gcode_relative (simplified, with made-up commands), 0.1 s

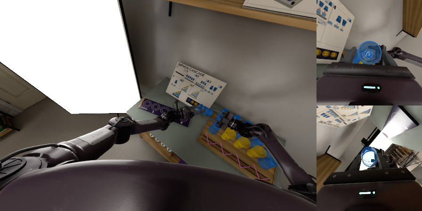R 510 -305 958, 56 82 -14, -63 31 -71, 48. L 525 -234 975, 29 -95 14, -78 -15 61, 78. Base. Camera 127 3 1563, 56 5 -83, 9 -100 0

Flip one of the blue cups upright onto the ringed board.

T1 G91 G1 X0.0 Y0.0 Z0.0 A0.0 B0.0 C0.0 S47.6
T2 G91 G1 X0.3 Y0.1 Z0.3 A0.0 B0.0 C0.0 S75.0
